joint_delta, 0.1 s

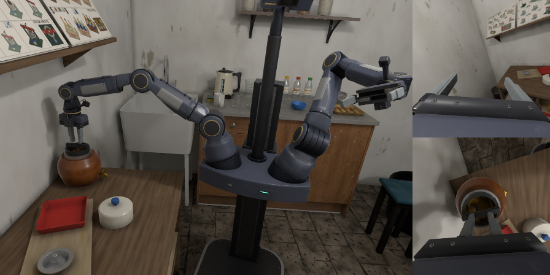R joints 76 41 5 41 -9 79 -76, 206 -784 205, 0 0 -100, -6 100 0, 30. L joints 9 -37 -19 118 57 61 67, 320 282 567, 83 -55 -7, -53 -74 -41, 110. Torso joints 575. Base. Camera 1146 65 756, -88 -24 -41, -28 96 6

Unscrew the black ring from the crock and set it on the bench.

R481499449501540497795500 B500500500
